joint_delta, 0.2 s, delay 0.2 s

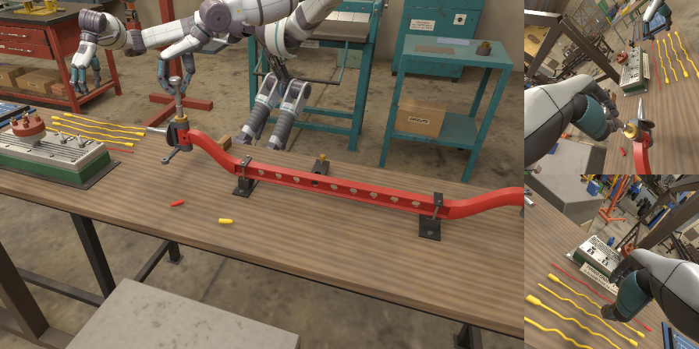R joints 100 48 -47 100 62 -83 17, 826 -255 1023, 3 -6 -100, 93 37 0, 55, tips 21 21 153, 30 96 155, 6 96 154. L joints -2 133 35 101 124 -34 -14, 795 254 1132, 17 3 -99, -73 68 -10, 6, tips 22 -43 151, 33 -67 153, 5 -71 155. Torso joints 357. Base. Camera 1494 1160 1578, -64 -51 -58, -62 78 -1

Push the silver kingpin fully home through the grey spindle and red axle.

R500499500499500500500500t500500500i500500500m500500500 L502496487516482521511495t504472488i497518492m502515492 B500500500
